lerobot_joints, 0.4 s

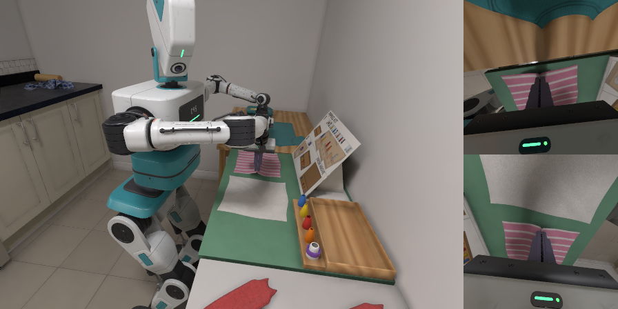R joints 95 -13 -103 78 -80 59 -9, 364 218 34, -2 31 -95, -99 -13 -2, 2. L joints 87 97 -94 113 -82 78 -68, 333 436 34, 4 -20 -98, 99 14 1, 2. Torso joints 299. Base. Camera 475 -746 577, -21 87 -45, 96 26 5
{"right_j1.pos": 95.1, "right_j2.pos": -12.7, "right_j3.pos": -103.4, "right_j4.pos": 78.3, "right_j5.pos": -80.2, "right_j6.pos": 59.0, "right_j7.pos": -8.9, "right_grip.pos": 2, "left_j1.pos": 86.5, "left_j2.pos": 97.0, "left_j3.pos": -93.6, "left_j4.pos": 113.1, "left_j5.pos": -81.6, "left_j6.pos": 78.2, "left_j7.pos": -67.6, "left_grip.pos": 2, "t1.pos": 299.4, "forward.pos": 0.0, "left.pos": 0.0, "turn_left.pos": 0.0}

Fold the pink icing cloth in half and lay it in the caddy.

{"right_j1.pos": 104.1, "right_j2.pos": -11.4, "right_j3.pos": -96.3, "right_j4.pos": 81.1, "right_j5.pos": -76.8, "right_j6.pos": 65.3, "right_j7.pos": -6.8, "right_grip.pos": 0, "left_j1.pos": 91.7, "left_j2.pos": 99.3, "left_j3.pos": -82.3, "left_j4.pos": 115.1, "left_j5.pos": -76.5, "left_j6.pos": 90.3, "left_j7.pos": -65.9, "left_grip.pos": 0, "t1.pos": 299.5, "forward.pos": -0.2, "left.pos": 0.0, "turn_left.pos": 0.0}
